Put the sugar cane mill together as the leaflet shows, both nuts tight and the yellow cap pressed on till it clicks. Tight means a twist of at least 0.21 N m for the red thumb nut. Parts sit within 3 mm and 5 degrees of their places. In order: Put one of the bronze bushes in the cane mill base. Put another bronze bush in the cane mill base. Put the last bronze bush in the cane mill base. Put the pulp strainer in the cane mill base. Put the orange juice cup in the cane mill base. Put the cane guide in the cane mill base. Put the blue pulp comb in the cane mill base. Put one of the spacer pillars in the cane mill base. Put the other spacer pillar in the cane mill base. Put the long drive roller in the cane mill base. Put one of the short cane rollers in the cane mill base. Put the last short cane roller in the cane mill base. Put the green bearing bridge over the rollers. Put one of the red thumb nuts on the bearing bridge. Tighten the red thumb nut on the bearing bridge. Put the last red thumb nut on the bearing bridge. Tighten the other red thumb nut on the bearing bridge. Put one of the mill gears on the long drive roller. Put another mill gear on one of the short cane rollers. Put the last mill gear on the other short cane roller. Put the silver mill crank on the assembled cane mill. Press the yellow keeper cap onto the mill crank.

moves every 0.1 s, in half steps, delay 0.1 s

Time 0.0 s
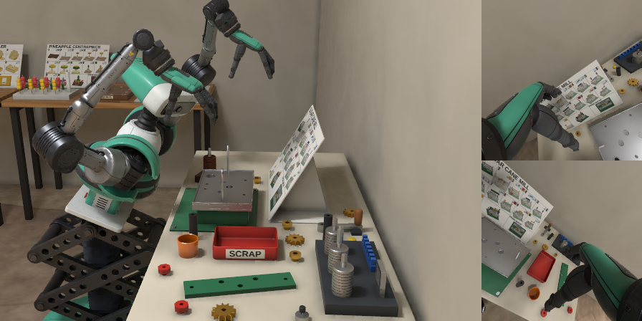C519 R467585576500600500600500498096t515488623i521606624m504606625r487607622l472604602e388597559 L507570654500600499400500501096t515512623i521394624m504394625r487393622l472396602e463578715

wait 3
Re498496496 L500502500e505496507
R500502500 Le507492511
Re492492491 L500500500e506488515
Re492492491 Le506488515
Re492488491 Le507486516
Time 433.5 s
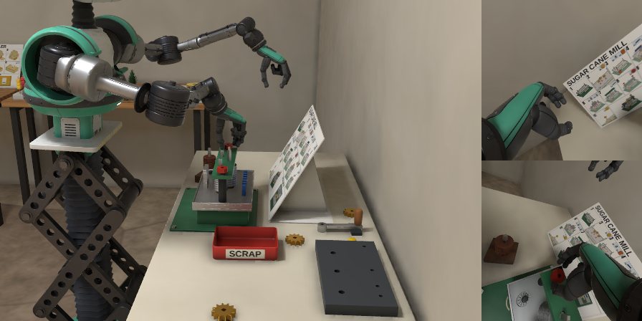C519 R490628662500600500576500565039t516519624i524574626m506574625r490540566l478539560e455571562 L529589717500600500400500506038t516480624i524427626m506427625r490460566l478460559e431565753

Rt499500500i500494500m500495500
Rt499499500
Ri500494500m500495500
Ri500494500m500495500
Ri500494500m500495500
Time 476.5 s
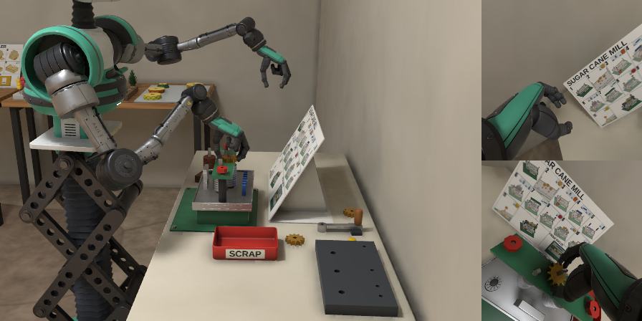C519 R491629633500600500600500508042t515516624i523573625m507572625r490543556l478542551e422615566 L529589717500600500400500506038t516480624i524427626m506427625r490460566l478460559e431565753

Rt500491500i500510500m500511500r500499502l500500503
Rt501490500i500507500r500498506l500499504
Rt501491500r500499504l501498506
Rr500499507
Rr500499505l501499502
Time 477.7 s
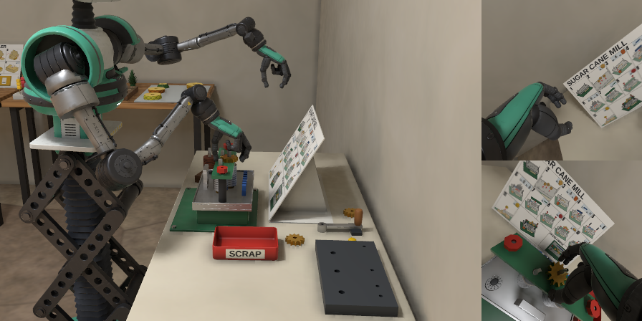C519 R490629632500600500600500508061t515506624i523583625m507583625r490541566l479540559e422615566 L529589717500600500400500506038t516480624i524427626m506427625r490460566l478460559e431565753

R500462500t500503500
R500452500
R500444500
R500446500
R500464500500498500500
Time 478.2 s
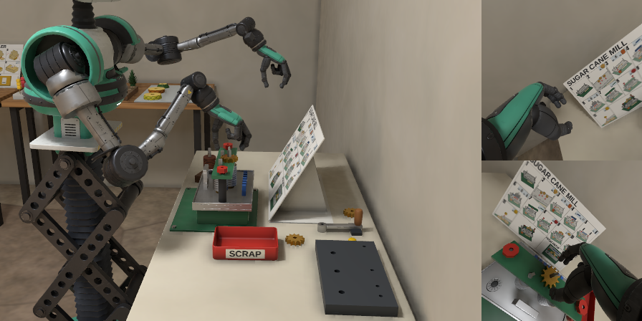C519 R491619632500600500600500508058t515510624i523583625m507583625r490541566l479540559e425613568 L529589717500600500400500506038t516480624i524427626m506427625r490460566l478460559e431565753

R499484502
hold
hold
hold
R527514468500492500500t500498500i500504500m499503500
R555530436500482500500e491490441
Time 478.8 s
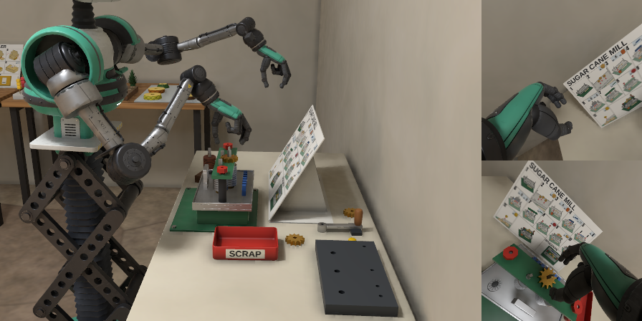C519 R491615633500600500600500509058t515510624i523583625m507583625r490541566l479540559e428612569 L529589717500600500400500506038t516480624i524427626m506427625r490460566l478460559e431565753

R570538415500478500500
R570538415501478498500m500501500
R571538416501478498500t500499500
R570538418500476500500
R570536418500476500500
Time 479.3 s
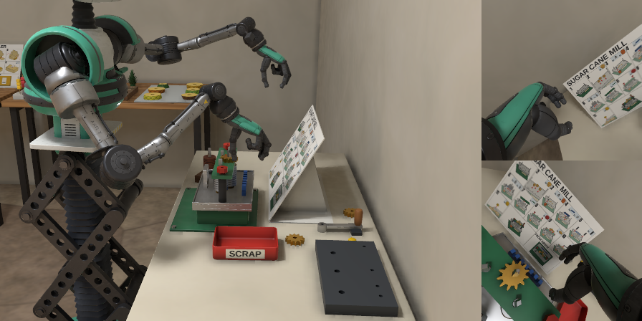C519 R506624615500600500597500526063t515508624i523586625m506586625r490541566l479540559e425609555 L529589717500600500400500507038t516480624i524427626m506427625r490460566l478460559e431565753

R570536418500476497500
R571536416500478497500
R568538416501478498500
R570536418501478498500
R569540419501478498500
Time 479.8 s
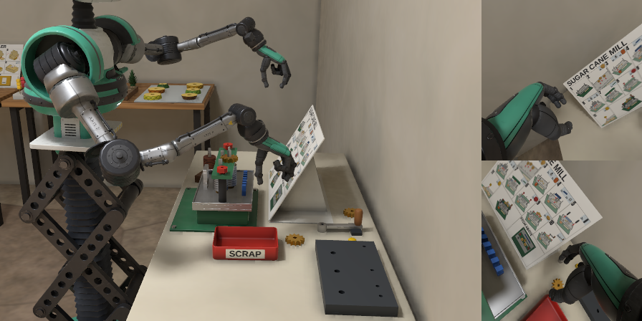C519 R523634594500600500589500545064t515508624i523586625m506586625r490541566l479540559e428604548 L529589717500600500400500506038t516480624i524427626m506427625r490460566l478460559e431565753

R562546427500480497500
R551558441500484497500
R533578463500490497500
R515594481500494500500
R504592495
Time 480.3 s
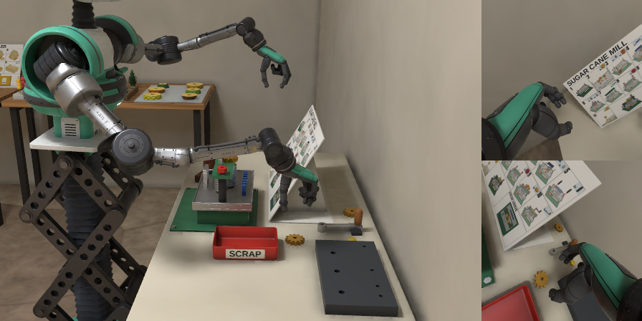C519 R536647578500600500582500558064t515507624i523586625m506586625r490541566l479540559e435598551 L529589717500600500400500506038t516480624i524427626m506427625r490460566l478460559e431565753

R500578500
R500550500
R500526500
hold
hold
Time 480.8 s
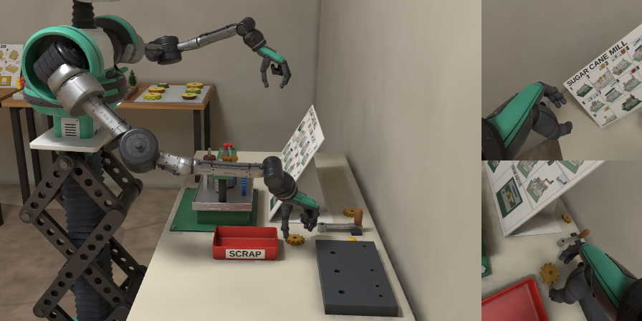C519 R537663577500600500581500559064t515507624i523586625m506586625r490541566l479540559e437599557 L529589717500600500400500506038t516480624i524427626m506427625r490460566l478460559e431565753

hold
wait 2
R495512509501498498500t500503500i500499500m500499500
R492524516501496498500t501508500i500496500m500497500r500500499l500500499
R492534516500496500500t500503500i500499500m500499500r500499500l500499500
R498532509t500506500i500496500m500497500r500500499l500500499
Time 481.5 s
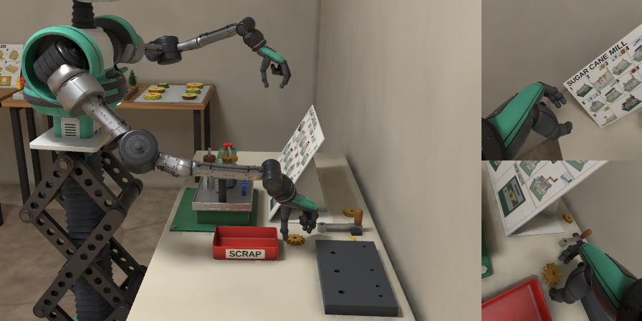C519 R536666579500600500580499560060t515510624i523585625m506585625r490541566l479540559e437600558 L529589717500600500400500506038t516480624i524427626m506427625r490460566l478460559e431565753

R499522502t500497500i501500500m500499500r500500501l500500501
R500508500
Ri500501500m500501500
Rt500497500
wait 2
Rt500503500i500497500m500497500
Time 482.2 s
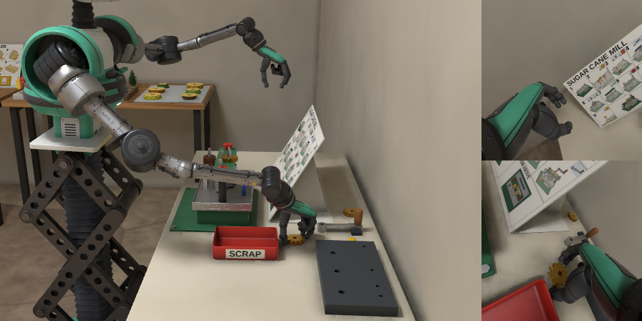C519 R536670580500600500579500561059t515510624i524584625m506584625r490540567l478539560e438601560 L529589717500600500400500506038t516480624i524427626m506427625r490460566l478460559e431565753

Rt500505500i500495500m500495500
Rt500506500i500495500
Rt500505500i500495500m500495500
Rt500505500i500495500m500495500
Ri500495500m500495500
Rt500499500i500501500m500495500
